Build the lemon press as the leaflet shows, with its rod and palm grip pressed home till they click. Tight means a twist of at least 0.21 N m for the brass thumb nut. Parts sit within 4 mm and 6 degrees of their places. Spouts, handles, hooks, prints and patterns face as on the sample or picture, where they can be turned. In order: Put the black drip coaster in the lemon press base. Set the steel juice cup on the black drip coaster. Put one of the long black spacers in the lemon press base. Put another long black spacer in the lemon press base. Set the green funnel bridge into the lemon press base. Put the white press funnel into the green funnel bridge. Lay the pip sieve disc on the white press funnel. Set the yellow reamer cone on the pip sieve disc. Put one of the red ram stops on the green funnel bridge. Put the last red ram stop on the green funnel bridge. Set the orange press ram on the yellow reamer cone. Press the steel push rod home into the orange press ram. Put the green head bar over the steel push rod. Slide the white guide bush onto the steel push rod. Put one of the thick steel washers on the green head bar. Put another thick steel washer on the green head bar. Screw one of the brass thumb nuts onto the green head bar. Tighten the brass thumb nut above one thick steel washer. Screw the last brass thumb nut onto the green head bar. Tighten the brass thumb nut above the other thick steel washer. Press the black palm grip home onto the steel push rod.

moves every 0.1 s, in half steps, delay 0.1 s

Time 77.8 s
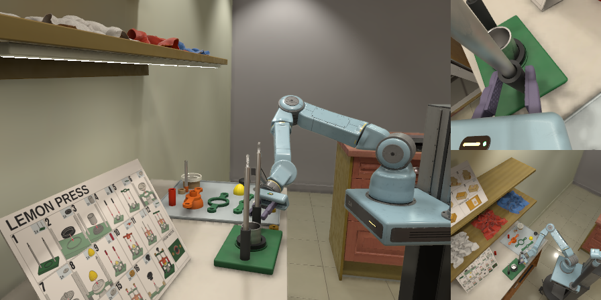C513 R523608501445542428420500561034e565540604

R520486536
R528484543501502498500
R529494554504508493500
R520504561511514487500
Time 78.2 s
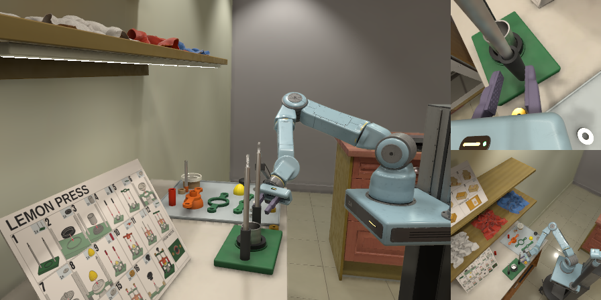C513 R527605508445543429421499561034e570537610

R489512572514518483500
R460516584514522482500
R446518588514522482500
R444516587514522482500
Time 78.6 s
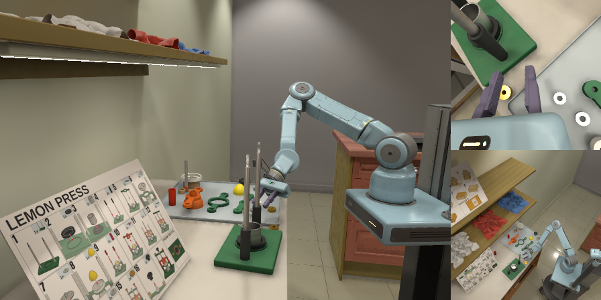C513 R525608524442556441430502571034e577526612

R445516585514522482500
R445516583516520482500
R445516583516520482500
R447514584514520482500
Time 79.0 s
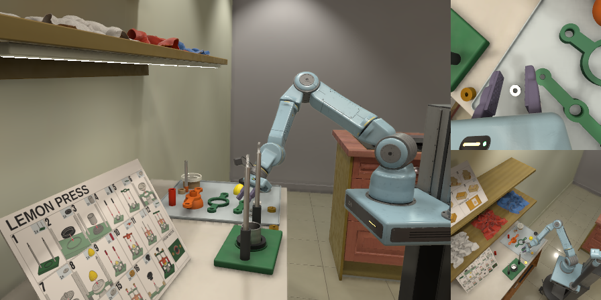C513 R513611544442570457442502582034e580516607

R455512572512518483500
R462510557511516487500
R472508541509512492500
R482504528506506496500
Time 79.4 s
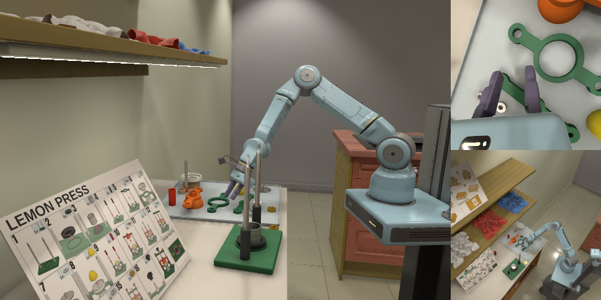C513 R503614560447580472455501589034e578511596

R493502515503504497500
hold
hold
hold
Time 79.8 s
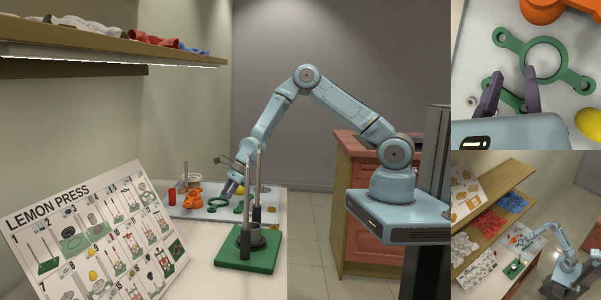C513 R501615563448582476458500591034e576510593

R500500500
R500500500500498500488
R496506499
R493516496
R489528494
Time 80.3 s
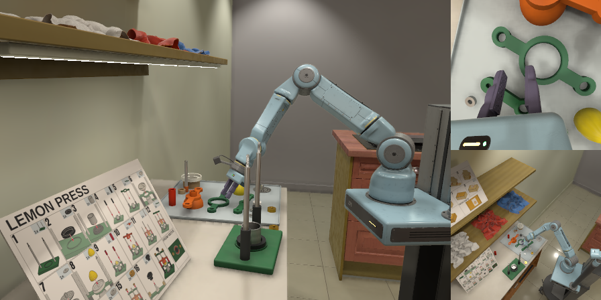C513 R501615564448582476457499590029e576510593

R489534494
R494532494498500499500
R498524493
R501516498
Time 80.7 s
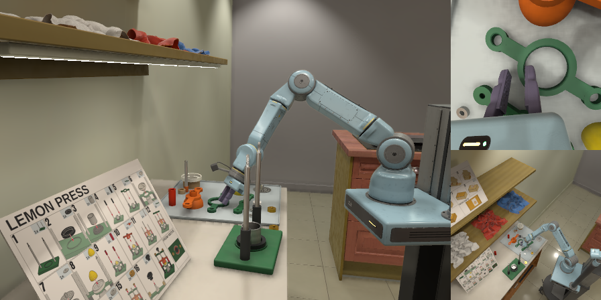C513 R499622562448582475457500590022e572516594

hold
hold
R501500498500500500485
hold
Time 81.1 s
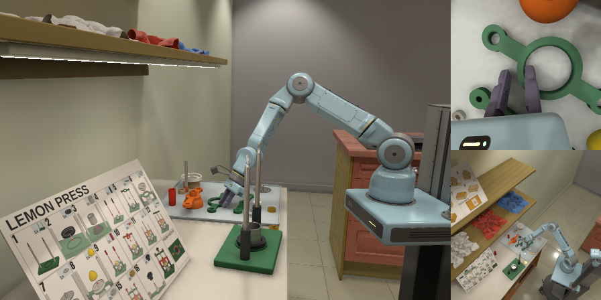C513 R499624562448582475457500590022e571518594

R500500500
hold
hold
R500500500500500500496
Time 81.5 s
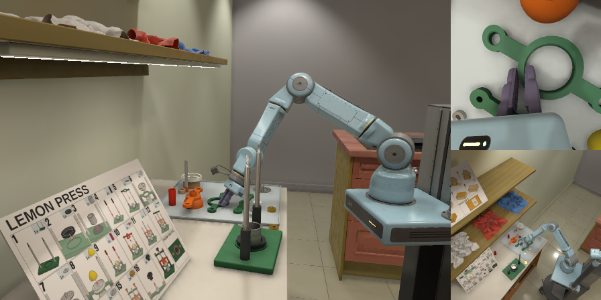C513 R499624562448582475457500590010e571518594

hold
hold
hold
R500490500
R501474498502502501500
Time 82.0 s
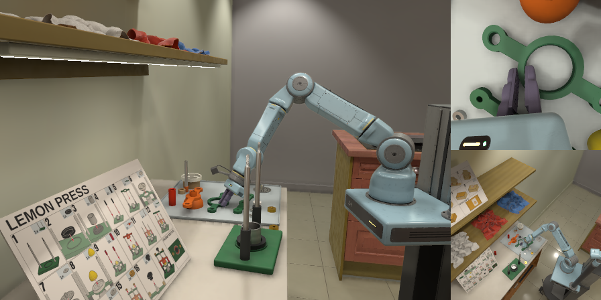C513 R499624562448582475457501590010e571518594

R502452494
R504434489
R508426475
R514420452
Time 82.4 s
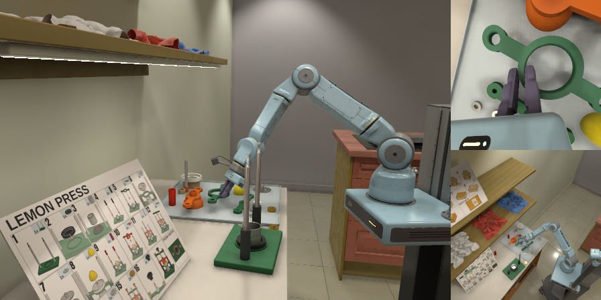C513 R499613560448582476458500591010e575510590

R516420438
R517420434
R517420434
R518420432e545448428
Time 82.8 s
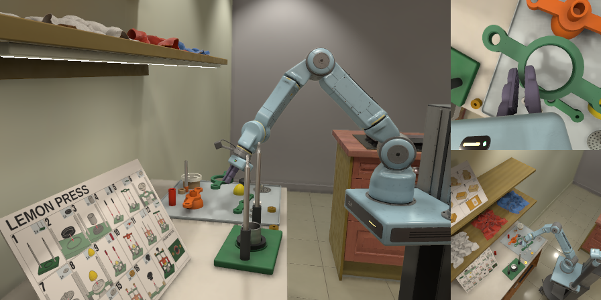C513 R503595546448582476458500591010e583496576

R517422434
R517420434
R517420434
R517422436
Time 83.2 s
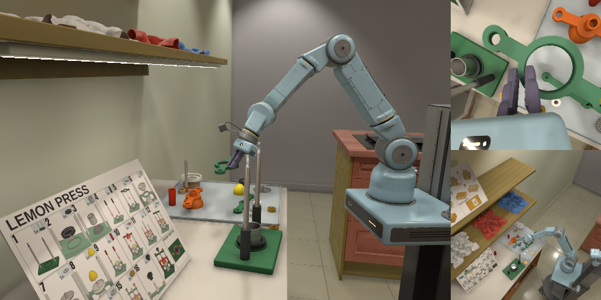C513 R507578531448582476458500591010e594485560

R517422436500498500500
R517420434
R517420434
R517422434
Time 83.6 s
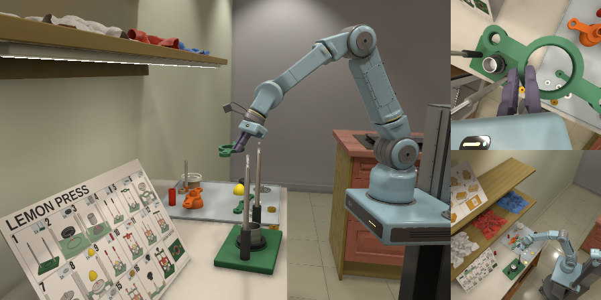C513 R510560517448582475457500590010e605479547

R517422434
R517422434
R521424429
R527434425
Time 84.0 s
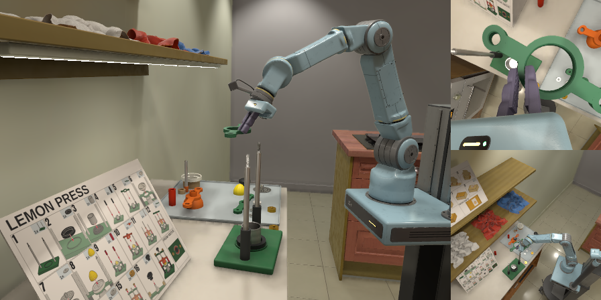C513 R514543502448582475457500590010e614476540

R534454421
R542474417
R544498424
R540520442
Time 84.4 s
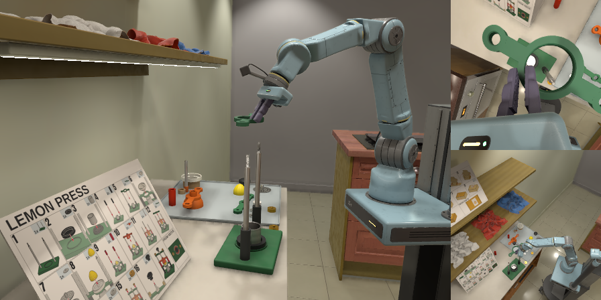C513 R523535484448582475457500590010e620475533

R536530453500498500500
R534534454
R528544454
R511542466502500501500e513518447
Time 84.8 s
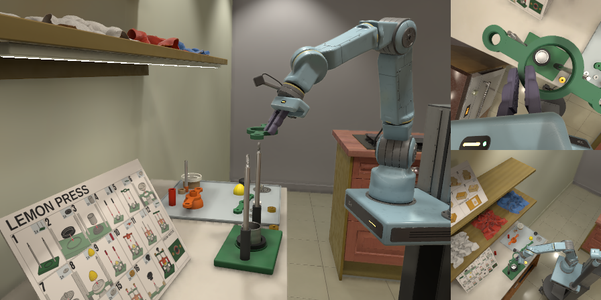C513 R530542473448582475457500590010e625476525

R494530487e500518460
R487514500e494510479
R491504503
hold
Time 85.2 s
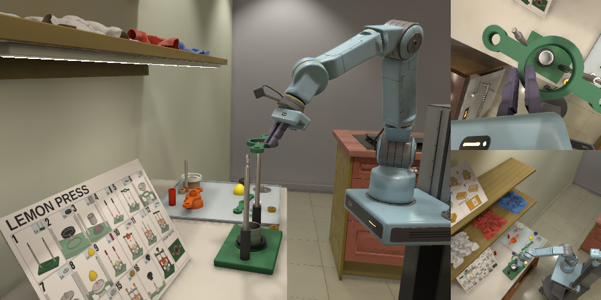C513 R529548470448582475457500590010e626479517

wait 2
R499498502
R496498505500500500504
R493500508
R491500508
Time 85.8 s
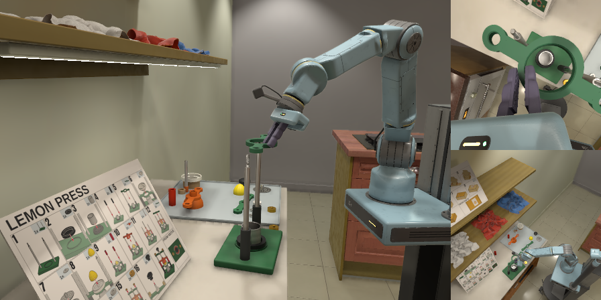C513 R529548471448582475457500590010e625479517

R491500508e498504493
R491500508
R493500508
R491500510
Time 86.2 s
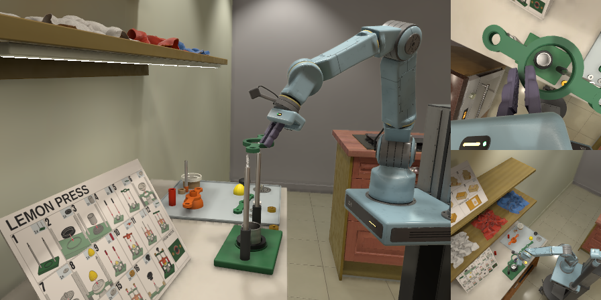C513 R527548472449582475457500590010e624480516

R494504506499500502500
R494506504e500504494
R496506505
R497508503
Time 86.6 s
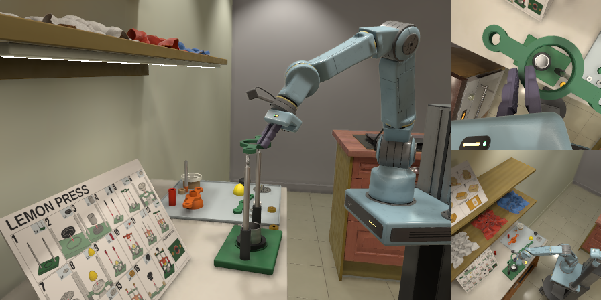C513 R525549474448582475457500590010e623480516

R497508503
R500510500
R502510501e501504490
R500510500
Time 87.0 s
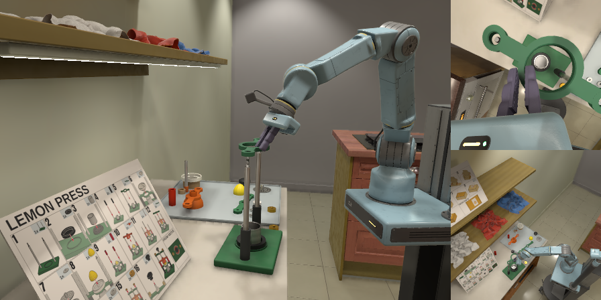C513 R525551474448582475457500590010e622481516

R500510500
R499510502
R501510503
R502510501
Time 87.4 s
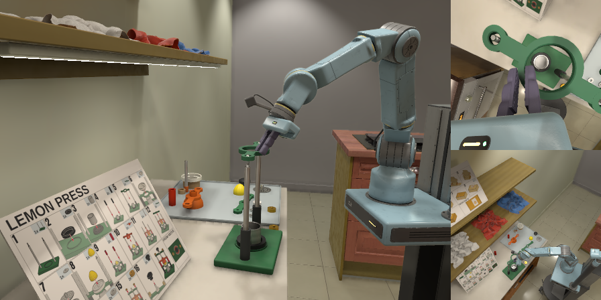C513 R525554474448582475457500590010e622482514

R500508500e502506488
R500508500
R500510500
R499510502
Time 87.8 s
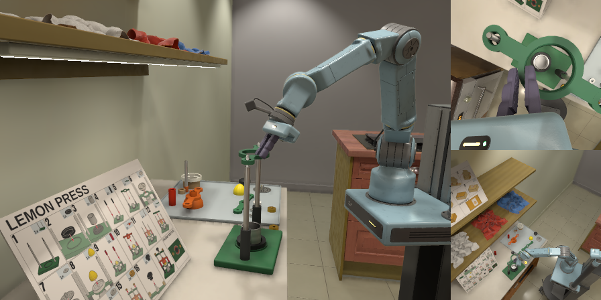C513 R525556474448582475457500590010e622483513

R500510500
R502510501
R501510503
hold
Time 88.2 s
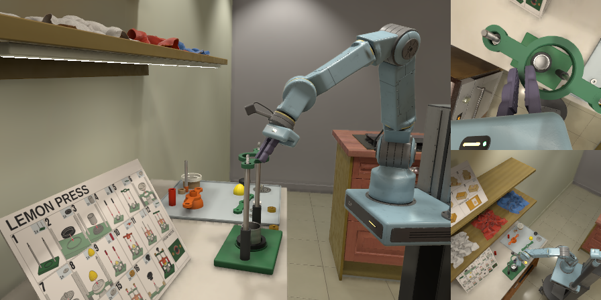C513 R525559474448582475457500590010e621483512

hold
hold
R500512500
R500528500
